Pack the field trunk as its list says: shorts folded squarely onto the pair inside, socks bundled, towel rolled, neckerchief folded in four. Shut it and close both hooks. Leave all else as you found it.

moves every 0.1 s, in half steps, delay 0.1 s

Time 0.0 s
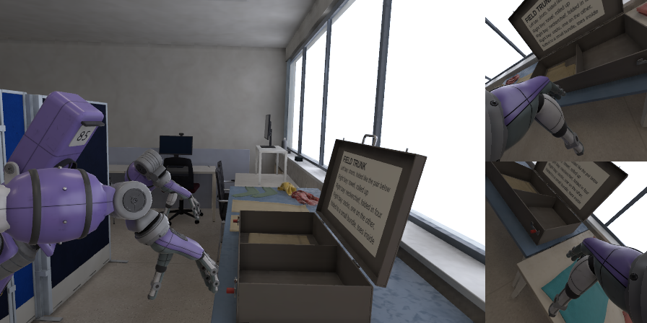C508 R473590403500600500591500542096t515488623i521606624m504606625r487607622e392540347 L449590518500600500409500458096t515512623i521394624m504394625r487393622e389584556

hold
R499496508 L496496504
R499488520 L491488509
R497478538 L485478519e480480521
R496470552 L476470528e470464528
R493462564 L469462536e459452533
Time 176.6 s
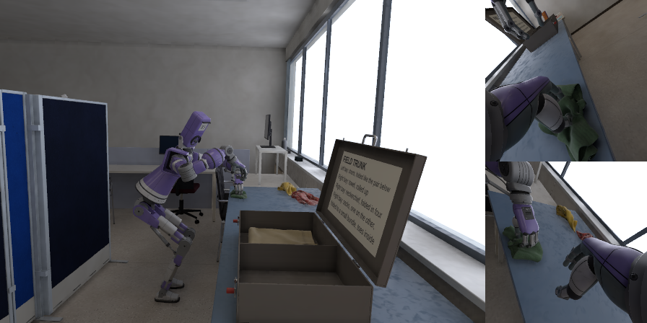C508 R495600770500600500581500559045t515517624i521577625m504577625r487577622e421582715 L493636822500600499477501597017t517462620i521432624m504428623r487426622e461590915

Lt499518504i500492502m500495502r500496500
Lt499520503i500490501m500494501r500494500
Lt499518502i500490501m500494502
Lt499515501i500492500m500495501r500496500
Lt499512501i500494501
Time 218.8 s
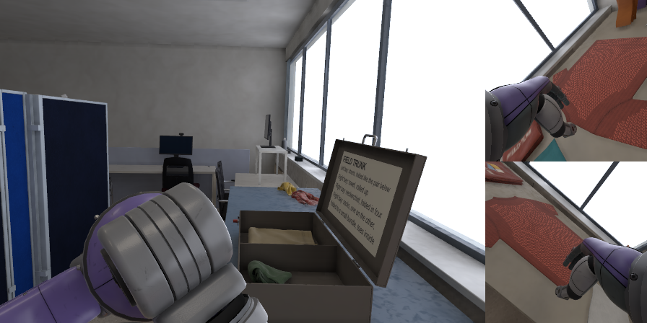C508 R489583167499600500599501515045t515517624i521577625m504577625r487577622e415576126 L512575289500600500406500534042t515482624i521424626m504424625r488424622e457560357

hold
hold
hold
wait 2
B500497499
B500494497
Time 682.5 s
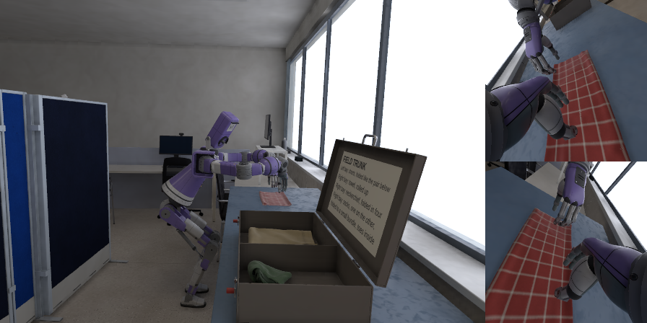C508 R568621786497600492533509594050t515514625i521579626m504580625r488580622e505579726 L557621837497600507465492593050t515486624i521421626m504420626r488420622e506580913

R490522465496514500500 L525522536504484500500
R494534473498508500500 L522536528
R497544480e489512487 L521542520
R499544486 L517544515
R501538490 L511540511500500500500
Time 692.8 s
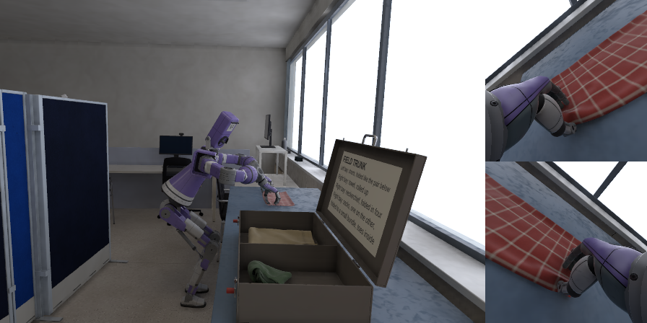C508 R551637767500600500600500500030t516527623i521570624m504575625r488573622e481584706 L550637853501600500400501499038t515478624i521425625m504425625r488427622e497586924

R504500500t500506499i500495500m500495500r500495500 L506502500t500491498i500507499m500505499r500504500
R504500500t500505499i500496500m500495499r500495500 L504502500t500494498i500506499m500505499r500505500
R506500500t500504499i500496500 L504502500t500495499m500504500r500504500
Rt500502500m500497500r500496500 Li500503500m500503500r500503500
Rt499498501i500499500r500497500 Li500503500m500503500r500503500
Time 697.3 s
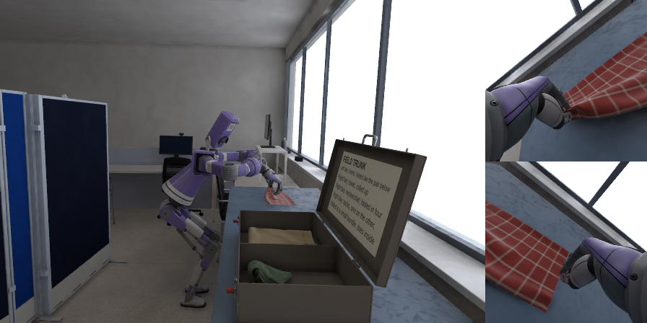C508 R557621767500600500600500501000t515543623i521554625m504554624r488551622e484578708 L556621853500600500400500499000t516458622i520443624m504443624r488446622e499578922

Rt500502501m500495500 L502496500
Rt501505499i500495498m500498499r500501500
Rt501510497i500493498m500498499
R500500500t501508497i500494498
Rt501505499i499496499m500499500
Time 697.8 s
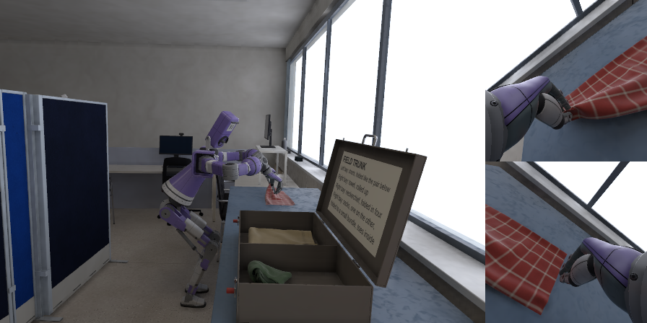C508 R558619767500600500600500501000t515542625i521551626m504551625r488551622e485578708 L556619853500600500400500499000t516458622i520443624m504443624r488446622e500577922

Rt501503499i499497499
hold
Rt501503499
hold
Rt501504499
Ri500498499
hold
Rt501504499
Rt501504499i500500499
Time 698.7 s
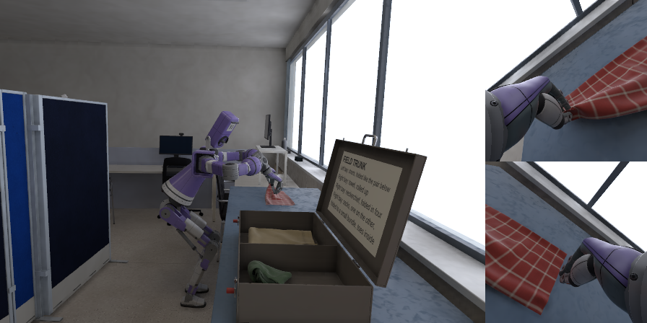C508 R558619767500600500600500501000t514540625i521549625m504551625r488551622e485578708 L556619853500600500400500499000t516458622i520443624m504443624r488446622e500577922

hold
Rt501504499i500501500
hold
Rt501503498
hold
Rt501504498
Rt501506498i500500499
hold
L500498500500500498500
L502496500500500494500
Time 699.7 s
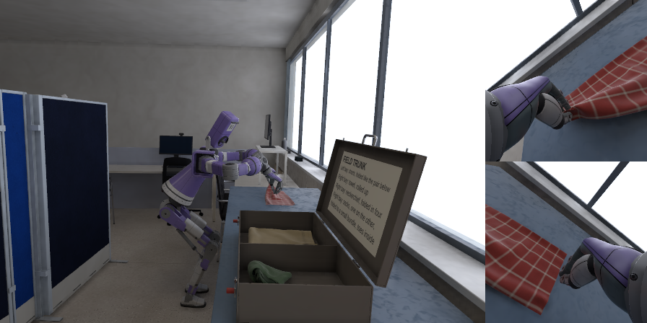C508 R558619767500600500600500501000t514540624i521549625m504550625r488551622e485578708 L556619853501600500400501499000t516458622i520443624m504443624r488446622e500577922

Ri501501500 L504494498501500488500
L506492498499500484500
L506490498499500480500
Rt501505499 L508488499500500478500
L508488499502500476500
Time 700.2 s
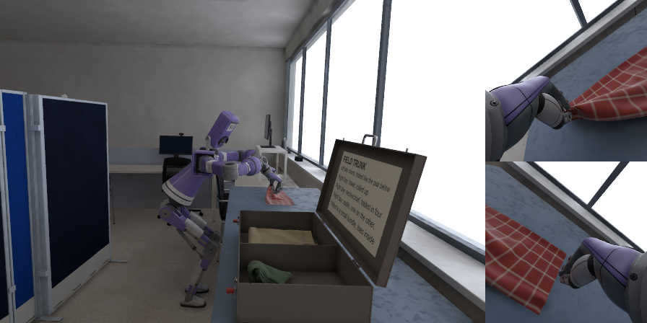C508 R558619767500600500600500501000t514540624i522549625m504550625r488551622e485578708 L558617853514599500401514499000t516458622i520443624m504443624r488446622e499578923

Rt500504499 L508488499502500476500
Rt500503499i500502500 L508488499500500476500
L508488497500500476500
L508488497500500476500
L508490497500500476500e498508500
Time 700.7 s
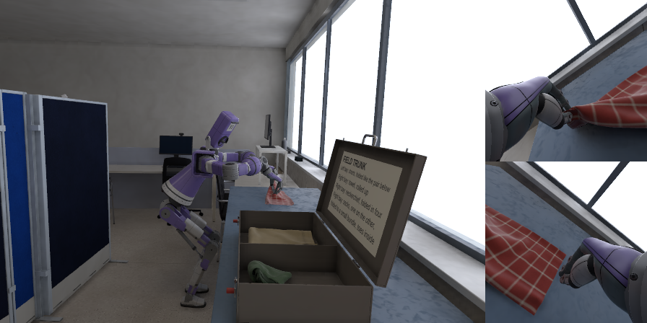C508 R558619767500600500600500501000t514540624i522549625m504550625r488551622e485578708 L561613852536593500407536499000t516458622i520443624m504443624r488446622e497580924

L508490499500500478500e498504500
Rt501504498 L508490499501500480500
L506492498501500484500
L504496498501500490500
Rt501505499 L502498500498500494500
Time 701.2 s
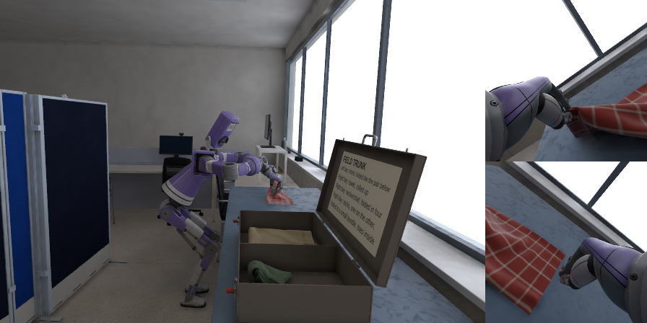C508 R558619767500600500600500501000t514540624i522549625m504550625r488551622e485578708 L564610852552586501414552500000t516458622i520443624m504443624r488446622e497582925

hold
hold
hold
Rt500504499
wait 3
Rt501503499
hold
hold
Rt500504498
hold
hold
R498500500500494500500t501502499i501503500m500501500r500502500 L498504500502500502500
R498500502500488500500t500493501i502512502m500509501r499509500 L494506500502500504500
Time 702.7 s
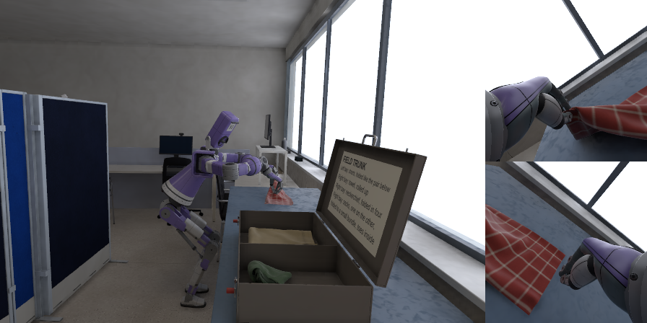C508 R558619767500600500600500502000t513540624i522549625m504550625r488551622e485578708 L564610852553585500415553499000t516458622i520443624m504443624r488446622e497583925

R496502502500482500500t500481501i502522502m500518501r500517501 L490508501500500506500
R494502502500478500500t501478500i501525500m500521500r500520500 L488510503499500510500
R494500500500472500500i499518499m500516500r501513499 L488512503499500512500
R494500502500470500500t501493499i498509498r500508499 L486512501499500512500
R492502501500468500500t500498500m500503500 L486512501501500512500
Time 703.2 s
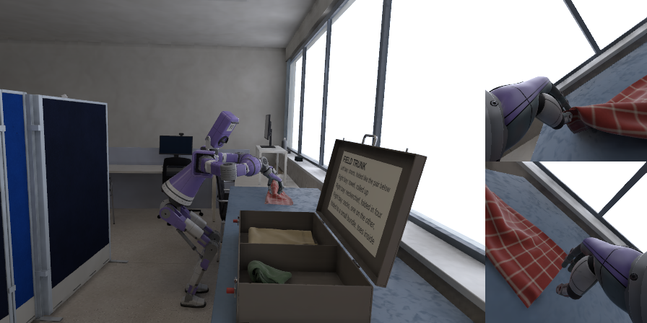C508 R557619767500600500598500522040t514519624i522574626m504573626r488572622e482578706 L561613852546589500411546499000t516458622i520443624m504443624r488446622e496583925

R492502501500468500500 L486514503501500512500
R492502501500468500500r500501500 L486514503499500512500
R492502503500468500500t500501500 L484514503499500512500
R492502503500468500500t501501500i500499500 L486514501501500512500
R492502503500468500500 L486514501501500512500
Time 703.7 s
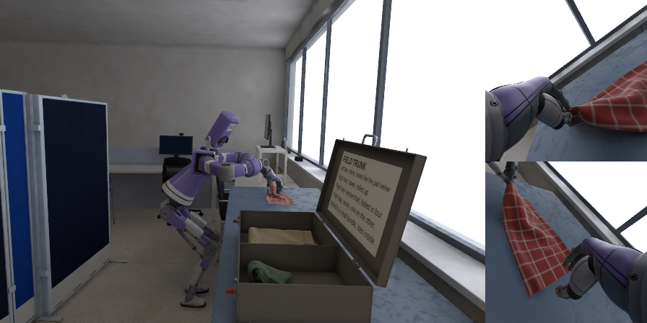C508 R554620768500600500587500550042t514518624i521575625m504574626r488575621e479579705 L557617853536593500407536499000t516458622i520443624m504443624r488446622e496583926

R492504503500468500500 L486516501501500512500
R492504503500468500500t500497500i500503500m500503500r500504500 L486516503499500512500e498494502
R492504503500468500500t500492500i500509500m500509500r500509500 L488516503499500510500
R492504503500468500500t500486500i500514500m500514500r500514500e504496502 L488516503499500510500
R492504505500468502500t500487501i500513500m500513500r500512500 L486518501499500510500
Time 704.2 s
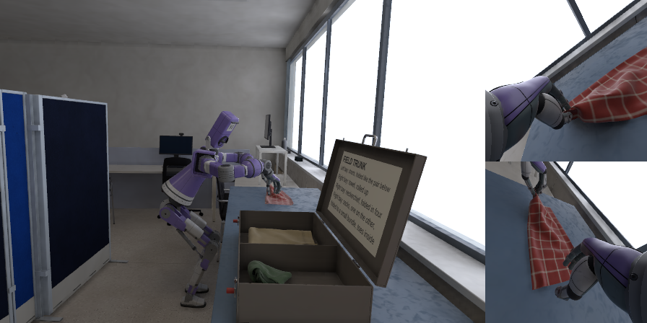C508 R552621769501600500569500573051t515514624i521580626m504580626r488581622e479580704 L553621853527596500404527499000t516458622i520443624m504443624r488446622e495582926

R492504505500468500500t500492500r500508500 L488518501499500508500
R489506507500468500500i500503500 L488520503501500508500
R489506507500468500500 L488520503501500508500
R489506507500468502500 L488518503499500508500
R489506507500468502500 L490518503499500508500
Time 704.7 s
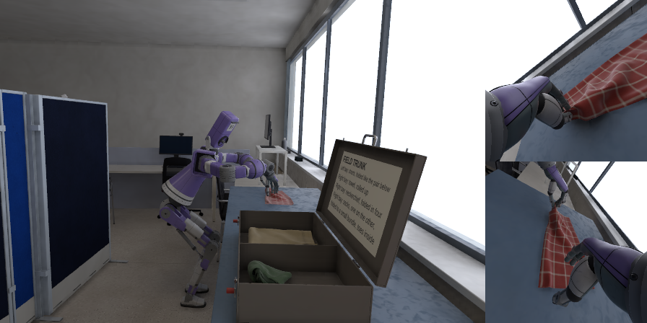C508 R549622771500600500544500590072t515504624i521590626m504591626r488591622e481580706 L549626854519598501402519499000t516458622i520443624m504443624r488446622e495583927

R489506507500468500500 L490518501499500508500
R491506507500470500500 L490518501499500508500
R492506505500474500500 L490516501499500508500
R492506505500478500500 L492514501500500506500
R494504504500482500500 L494510502500500504500
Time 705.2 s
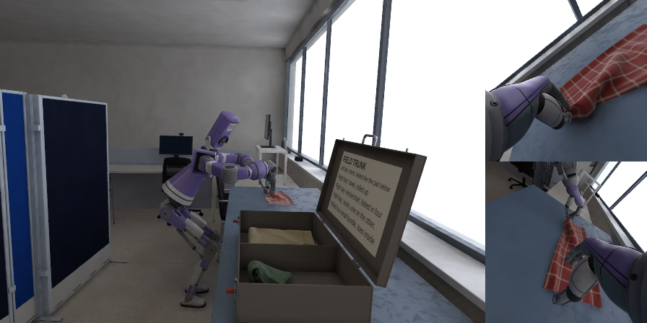C508 R547624772500600500518500598072t515504624i521590626m504591626r488591622e484582708 L546631854512599500401512499000t516458622i520443624m504443624r488446622e494585927

R498502502500486500500 L496508502500500504500
R498500500500490500500 L498504500502500506500t500499500i500502500m501500500r500497500
R498500502500492500500 L500498500501500508500t499505501i500498500m500497500r500494500
R500500500500494500500 L502494500t499515502i501490501m500490501r500489500
R502500500500494500500 L502492500t499510502i501495501m500496501r500494500
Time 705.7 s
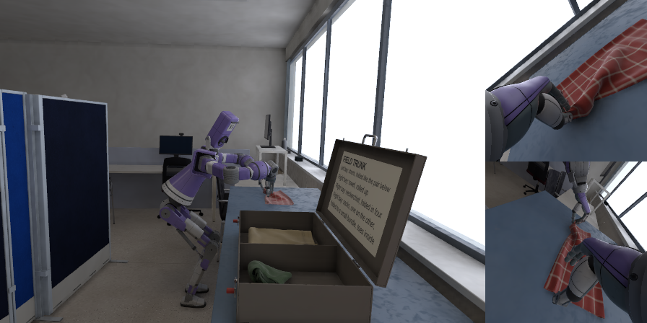C508 R546624773500600500507500600072t515504624i521590626m504591626r488591622e486583709 L545632855507600501400507499004t516460623i521442624m504441624r488442622e494585927

R500500500500492500500 L500492500t499511502i500492501m500493501r500492500
R500500500500492500500 L500492500t500504501i500498500m500498500r500496500
R500500500498492500500e508494505 L500492500t500508500i500493500m500493500r500492500
R500500500498492502500e508492505 L500494500t500510500i500491500m500490500r500490500
R500500500500496500500 L500496500
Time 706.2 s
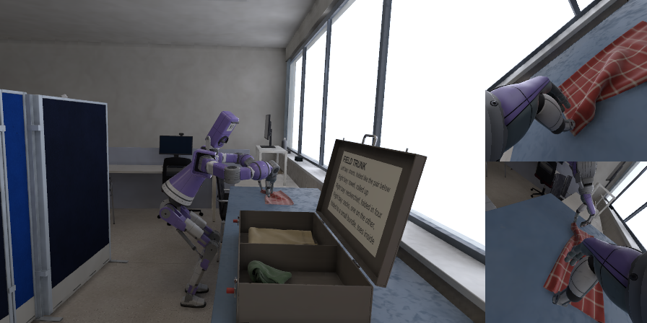C508 R546624773500600500500500600072t515504624i521590626m504591626r488591622e488583710 L545630855507600501400507499028t515475625i521431626m504432625r488431622e494584927

Lt500505500m500495500
hold
hold
L500494500500504502500t500501500i500499500m500499500r500499500e498488504
L500486500500512504500t500507500i500493500m500494500r500493500
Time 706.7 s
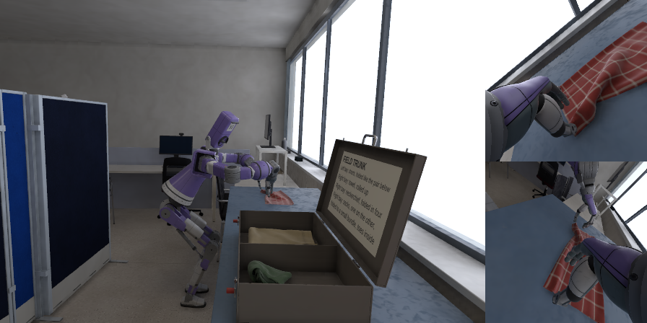C508 R546624773500600500499500600072t515504624i521590626m504591626r488591622e488582710 L545630855507600501400507500042t515482625i521425626m504425626r488424622e495584927

L502474500500518506500m500494500
L502470500499524508500t500501500i500499500m500499500r500499500
L500476500499530508500t500503500i500497500m500497500r500497500
L498484498500532506500t500508500i500492500m500492500r500492500
L496492498500534502500t500510500i500490500m500490500r500490500
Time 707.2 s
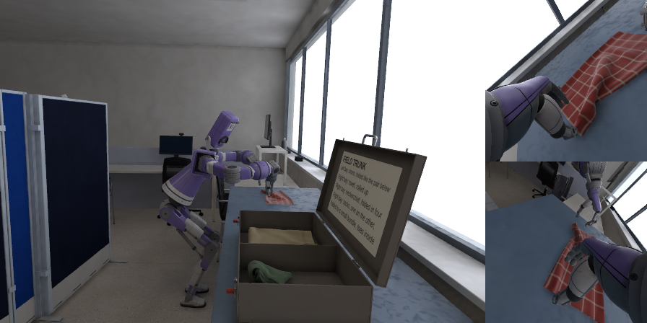C508 R546624773500600500499500600072t515504624i521590626m504591626r488591622e488582710 L545624855501600500402501520053t515487625i521419626m504419626r488418622e492579930

L498496498500536500500
L498500498500536500500
L498500498500534500500i500499500
L496500498498534500500
L496500498498536500500e489494507
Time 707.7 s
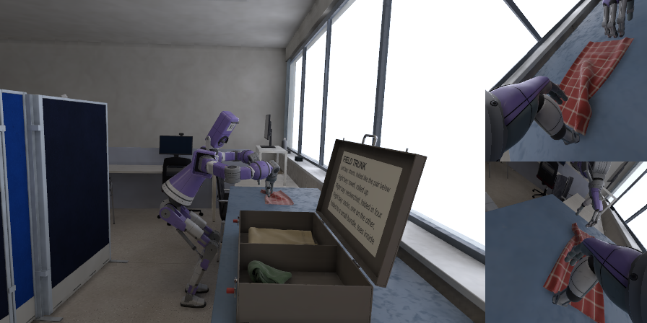C508 R546624773500600500499500600072t515504624i521590626m504591626r488591622e488582710 L545623854500600500414500550071t515496625i521410626m504410626r488410622e488579933

L496502498500536500500
L498500498500534500500
L496502498500534502500
L496502498500534500500
L496502496500536500500
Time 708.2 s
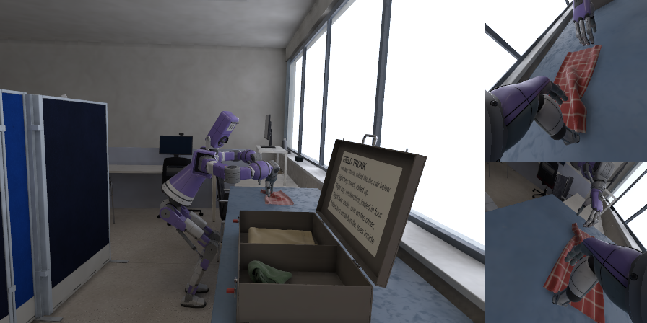C508 R546624773500600500499500600072t515504624i521590626m504591626r488591622e488582710 L544623853500600500434500575071t515496625i521410626m504410626r488410622e487579934

L496502496500536500500
L496502498500534500500
L496502498500536500500
L496502498500536500500
L498502498500536500500
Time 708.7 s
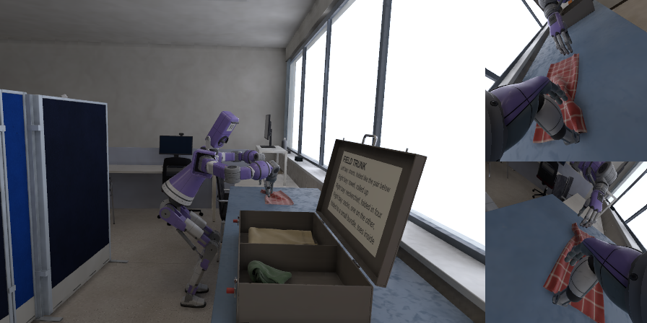C508 R546624773500600500499500600072t515504624i521590626m504591626r488591622e488582710 L543624852500600500462500592071t515496625i521410626m504410626r488410622e488581933

L498502498500534500500e513500491
L496502498500534500500
L496500498500530500500
L496502498500526502500
L498502498502518500500
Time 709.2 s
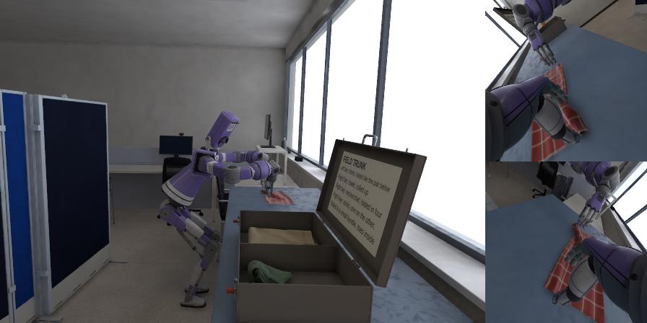C508 R546624773500600500499500600072t515504624i521590626m504591626r488591622e488583710 L542624852500600499491501600071t515496625i521410626m504410626r488410622e492582930

L500500498502512500500
L500500500500506500500
L500500500
hold
hold
R498504502t500501500i500499500m500499500r500499500
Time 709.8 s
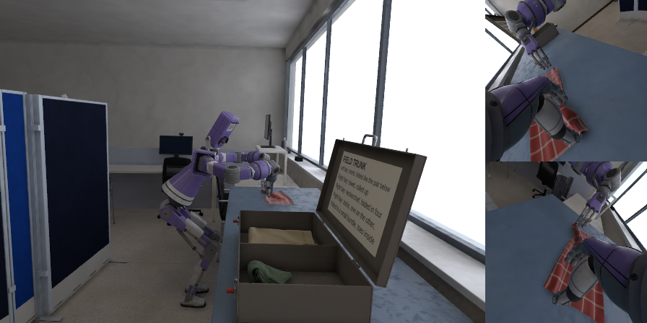C508 R546624773500600500499500600072t515504624i521590626m504591626r488591622e488583710 L542624851500600500499500600071t515496625i521410626m504410626r488410622e494582928

R496510502500502500500
R496518504
R494522504500504502500
R492526505500504502500
R492526505500506500500
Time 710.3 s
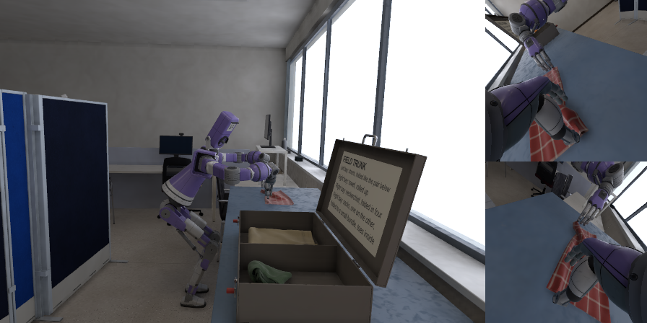C508 R545628774500600500501500600070t515504624i521590626m504590626r488590622e487584710 L542624851500600500498500600071t515496625i521410626m504410626r488410622e494582928

R492526505
R492522505500504500500
R494516504
R498512502500502500500
R500510502
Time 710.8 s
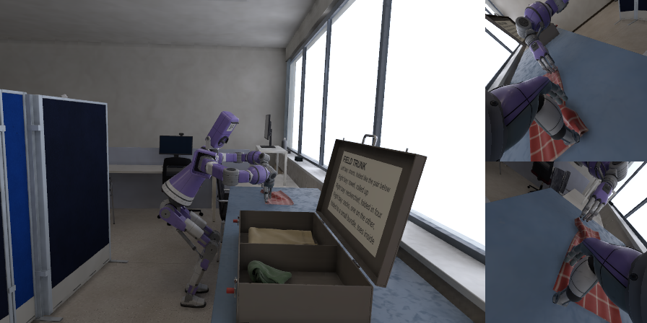C508 R543634775500600500505500600070t515504624i521590626m504590626r488590622e485586709 L542624851500600500498500600071t515496625i521410626m504410626r488410622e494582928

R500512502
R500512500
R500512500i500499500m500499500r500499500
R500512500502500500500
R500510500t500502500i500498500m500497500r500497500
